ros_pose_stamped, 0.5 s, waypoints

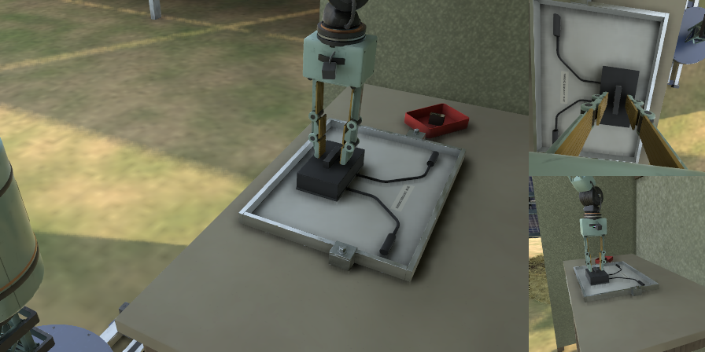R 482 -643 74, 0 0 -100, 1 100 0, 46. Base. Camera -409 -972 635, 73 40 -56, 48 -88 -1
pose: {position: {x: 0.4818, y: -0.6434, z: 0.0737}, orientation: {x: -0.006, y: -1.000, z: 0.001, w: 0.002}}
gripper: {position: 0.0457}
base: {forward: 0.0000, left: 0.0000, turn_left: 0.000}

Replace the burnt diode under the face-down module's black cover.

pose: {position: {x: 0.4818, y: -0.6434, z: 0.1637}, orientation: {x: -0.002, y: -1.000, z: 0.001, w: 0.002}}
gripper: {position: 0.0797}
base: {forward: -0.0004, left: -0.0001, turn_left: 0.000}
